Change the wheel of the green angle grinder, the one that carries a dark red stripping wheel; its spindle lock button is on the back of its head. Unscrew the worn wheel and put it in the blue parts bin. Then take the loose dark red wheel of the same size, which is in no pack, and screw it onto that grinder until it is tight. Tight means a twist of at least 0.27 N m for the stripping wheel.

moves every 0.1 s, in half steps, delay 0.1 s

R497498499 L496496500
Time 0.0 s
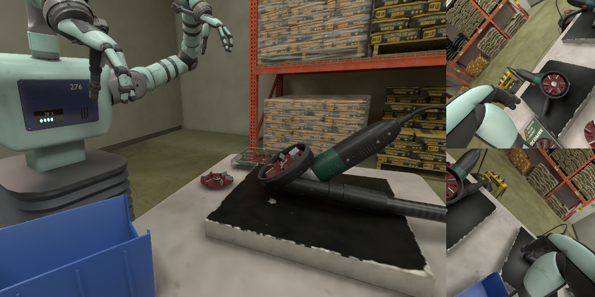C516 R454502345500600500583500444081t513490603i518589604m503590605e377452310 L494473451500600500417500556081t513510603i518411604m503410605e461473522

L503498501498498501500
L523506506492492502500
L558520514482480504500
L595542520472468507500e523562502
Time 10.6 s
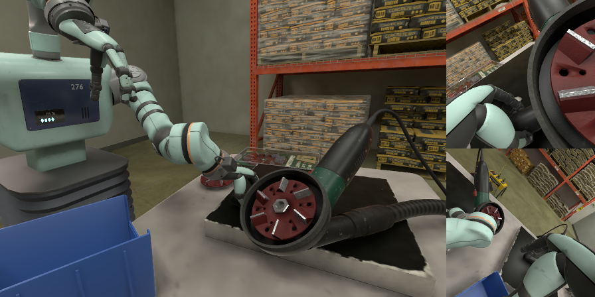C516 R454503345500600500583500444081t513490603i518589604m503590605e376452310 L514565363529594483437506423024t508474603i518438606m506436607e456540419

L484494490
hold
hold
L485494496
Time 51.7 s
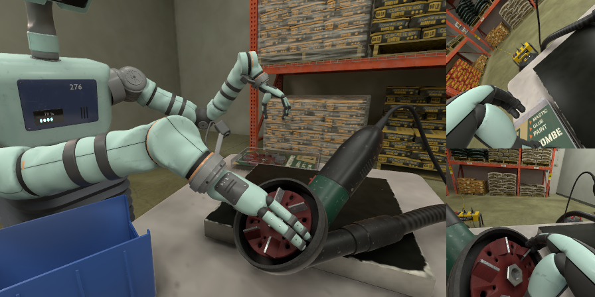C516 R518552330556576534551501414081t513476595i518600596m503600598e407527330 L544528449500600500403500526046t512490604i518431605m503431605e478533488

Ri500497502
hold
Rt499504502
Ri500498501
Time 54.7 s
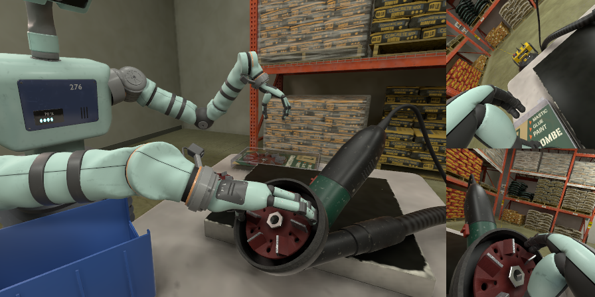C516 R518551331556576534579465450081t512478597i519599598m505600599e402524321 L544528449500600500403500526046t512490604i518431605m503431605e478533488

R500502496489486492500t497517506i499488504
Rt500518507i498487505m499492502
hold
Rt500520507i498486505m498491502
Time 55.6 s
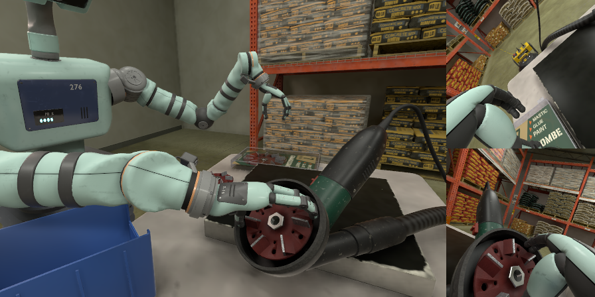C516 R518551331555576534582457463081t513478597i519599598m505600599e402519319 L544528449500600500403500526046t512490604i518431605m503431605e478533488

R493492495496496497500t496498498i500501498m500502498
R485482492i500501499
R474472493502502499500t498499499
R469470504509508505500
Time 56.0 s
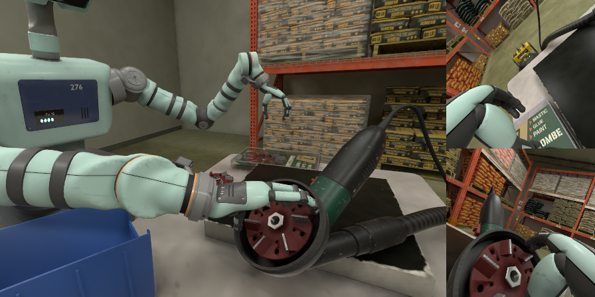C516 R518551330556576534583453468081t511475595i520600596m505602598e401516316 L544528449500600500403500526046t512490604i518431605m503431605e478533488

R467472514515516508500t502500500i499500500m499501500
R469478518518520509500t502500500i498501500
R474482520517520507500
R481486516512516507500
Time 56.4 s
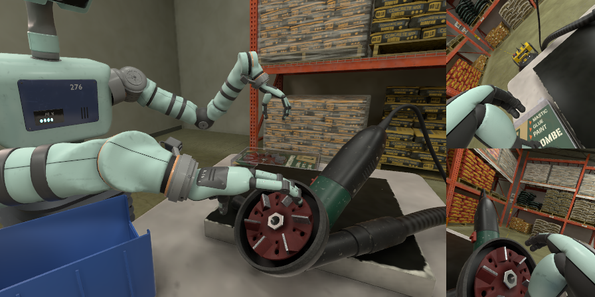C516 R512545330556575535581460458081t511475595i519602596m505603597e395524314 L544528449500600500403500526046t512490604i518431605m503431605e478533489

R486490512510510506500t501500500
Ri500500499
R495496503502502499500
hold
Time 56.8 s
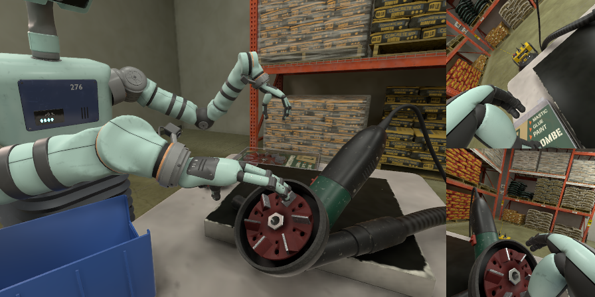C516 R509543334555575536578468446081t512475595i518603596m504603597e393527315 L544528449500600500403500526046t512490604i518431605m503431605e478533488

R497498499500500500500i500501500
hold
hold
Rt501501500m499500500
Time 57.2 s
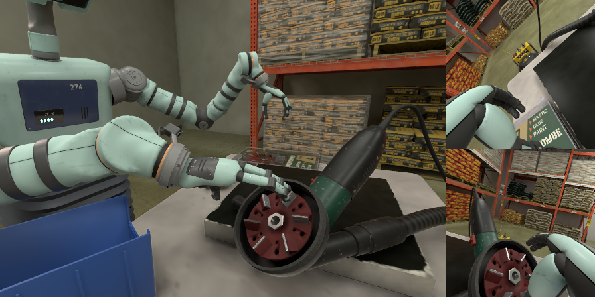C516 R509543334556575536578468446081t512475595i518603595m504603597e393527315 L544528449500600500403500526046t512490604i518431605m503431605e478533488

Rt515510505i500503498m499502499
Rt540533505i502508494m500506499
Rt553559493i503511492m500517495
Rt540578475i504514488m500522491
Rt504580464i503509492m500516492
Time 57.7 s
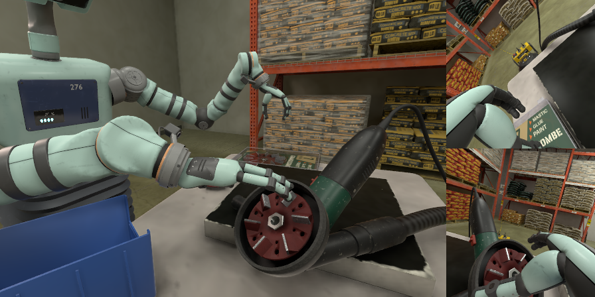C516 R509543334556575536578468446081t551502600i520611590m504611596e393527315 L544528449500600500403500526046t512490604i518431605m503431605e478533488

Rt483558471i502505494
Rt478531485i500501498m500503497
Rt486509499i497492508m500496504
Rt492492508i492468523m499462518
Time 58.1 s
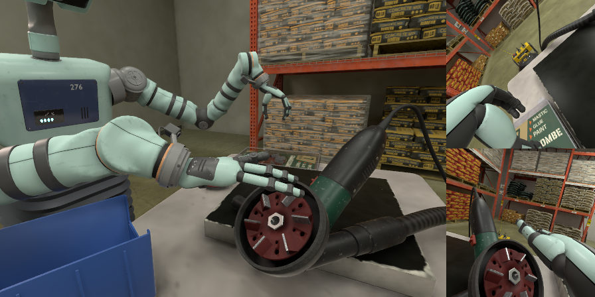C516 R509543334556575536578468446031t560579564i522619582m503627588e393527315 L544528449500600500403500526046t512490604i518431605m503431605e478533488

Rt489479511i493438525m500422506
Rt481468507i496432514m502419473
Rt472462496i499454502m502449461
Rt478471494i499479497
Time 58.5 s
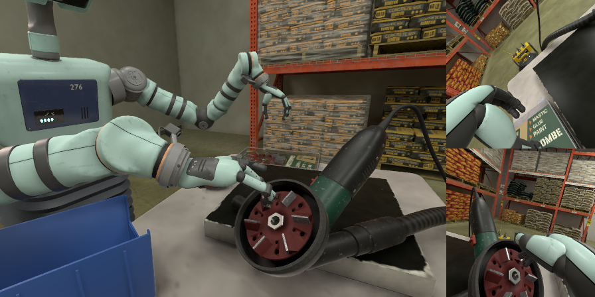C516 R509543334556575536578468446000t540566575i514565609m503553595e393527315 L544528449500600500403500526046t512490604i518431605m503431605e478533488

Rt487483495i500494499
Ri500498499m501499494
R498496501i500497499
R504496505t499499499
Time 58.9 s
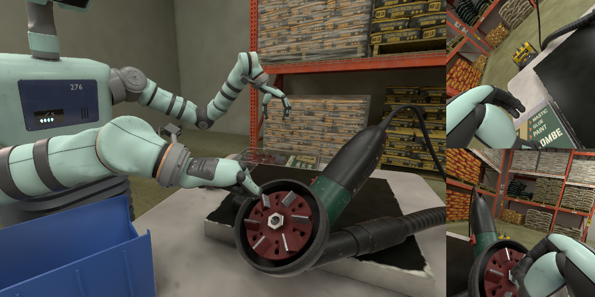C516 R509543334556575536578468446000t519538569i514542605m505537566e393527315 L544528449500600500403500526046t512490604i518431605m503431605e478533488

R511496508500502500500t499499499i500498500m500500499
R520496513i500499500
R525498514498502501500
R521502512498502501500
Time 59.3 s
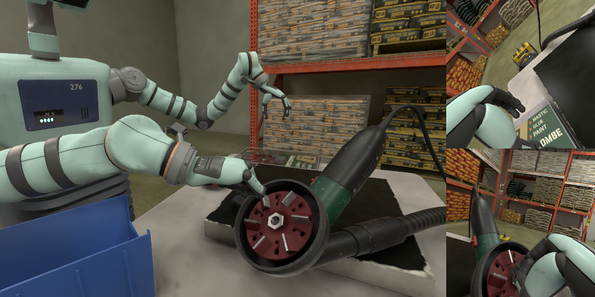C516 R512543335556575535577468445000t518537568i514540605m505537563e396527317 L544528449500600500403500526046t512490604i518431605m503431605e478533488

R513506509500502500500
R506506508
R502504504
R493508508
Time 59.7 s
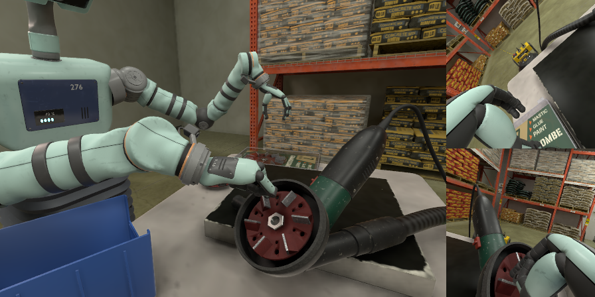C516 R516545337556575534577468445000t518537567i515540604m505537563e400527321 L544528449500600500403500526046t512490604i518431605m503431605e478533488

R483516511
R472524507
R466532499
R467536487
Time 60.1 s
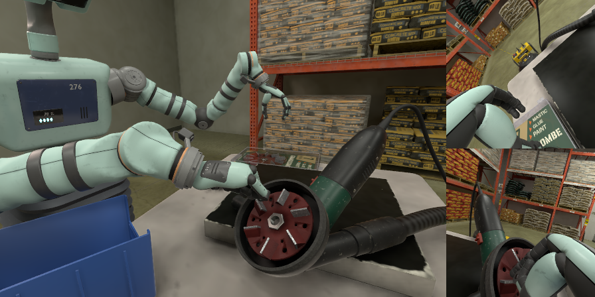C516 R512547338557575534577468444000t518537567i514540605m505537563e397530320 L544528449500600500403500526046t512490604i518431605m503431605e478533488

R472534480
R480528478i500501500
R488522481
R493514490
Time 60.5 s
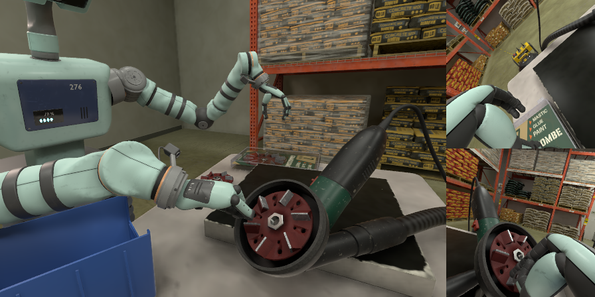C516 R507553334557575534577468444000t518537567i515540604m505537563e391534317 L544528449500600500403500526046t512490604i518431605m503431605e478533488

R496506497 L498496501
Ri499502501
hold
hold
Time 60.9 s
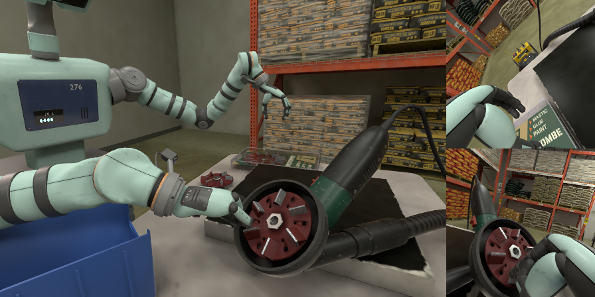C516 R506554332556575534577468444000t518537567i515538604m505537563e390534317 L544528449500600500403500526046t512490604i518431605m503431605e478533488

hold
Ri499503501
hold
R498504501
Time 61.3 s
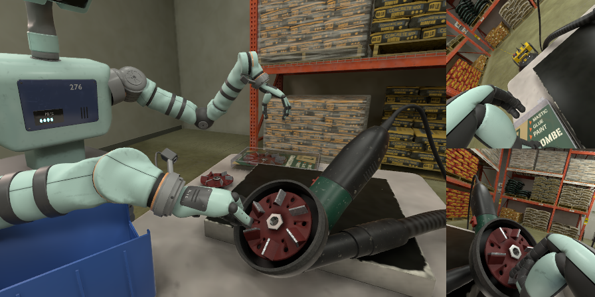C516 R506554332556575534577468444000t518537567i515539604m505537563e390534317 L544528449500600500403500526046t512490604i518431605m503431605e478533488

R497508495i499504501
R497512484
R501514470
R510514457e512474492
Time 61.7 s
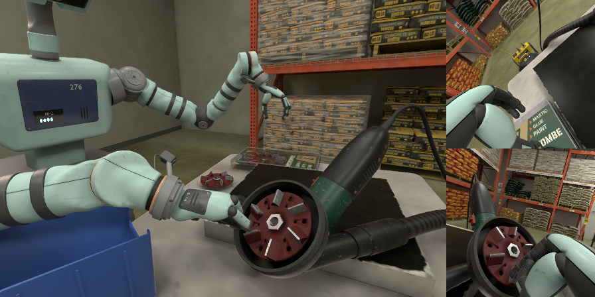C516 R506555331556575534577468445000t518537567i515539604m505537563e390534316 L544528449500600500403500526046t512490604i518431605m503431605e478533488

R524508450
R538496450i499508502
R549480463
R555466480i498509503
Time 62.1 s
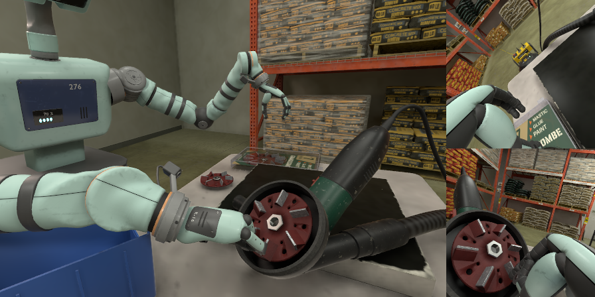C516 R509557322556575535577468445000t518537568i515536603m505537563e394526315 L544528449500600500403500526046t512490604i518431605m503431605e478533488

R554456505i498509503
R546452526i499507502
R531456545i499507502
R513464558i499507502
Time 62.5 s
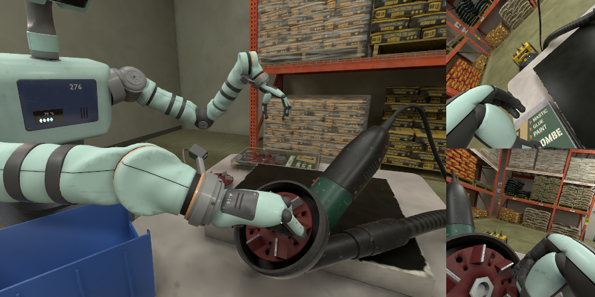C516 R520549319556575535577468445000t518537567i515539604m505537563e405516321 L544528449500600500403500526046t512490604i518431605m503431605e478533488

R493476563i499508502
R477488567
R460504560e475532486
R450520547i499504501
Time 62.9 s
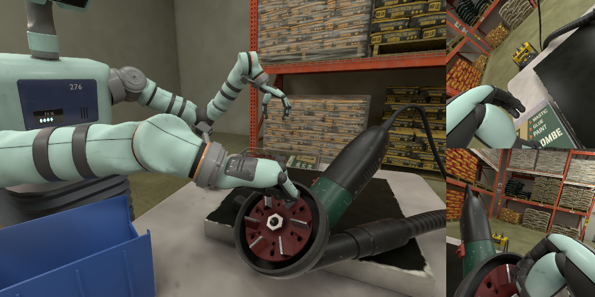C516 R521542332556575534577468444000t518537567i514543605m505537563e404518321 L544528449500600500403500526046t512490604i518431605m503431605e478533488

R443534526
R444544503i500501500
R455548480
R467548460i500501500
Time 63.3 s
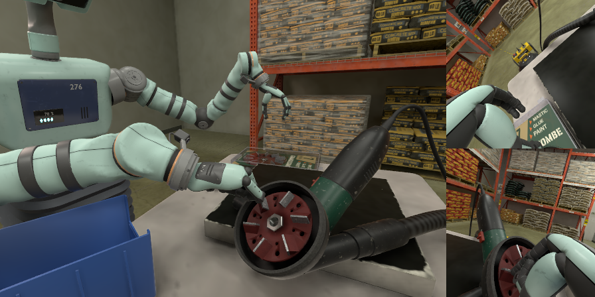C516 R511547338557575534576467444000t518537567i514544606m505537563e395527316 L544528449500600500403500526046t512490604i518431605m503431605e478533489

R485540447
R501530439
R522514440i499505501
R538498446i499505501
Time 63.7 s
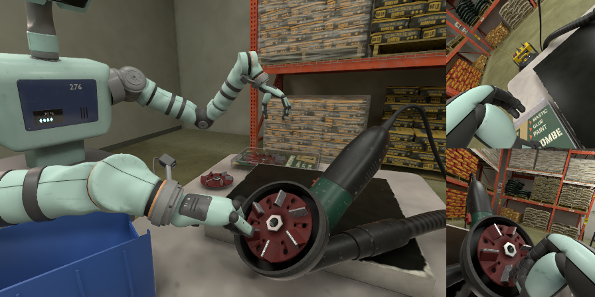C516 R506556327556575535577468445000t518537567i515538604m505537563e390528313 L544528449500600500403500526046t512490604i518431605m503431605e478533488

R548482461i499505501
R555468480i499506501
R553456503i499507501e562438536 L498498501
R545450524
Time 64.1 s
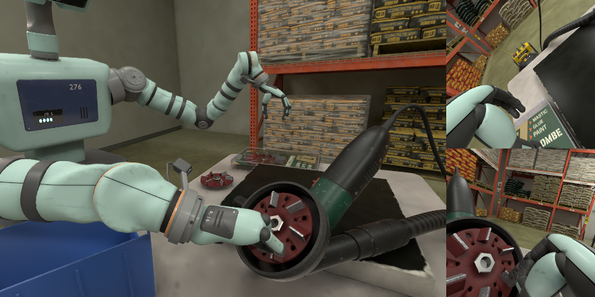C516 R516553317556575535577468445000t518537568i515537603m505537563e400517316 L544528449500600500403500526046t512490604i518431605m503431605e478533488

R531452545i498508502
R515460557
R494474565i498509502
R475488568i498510502
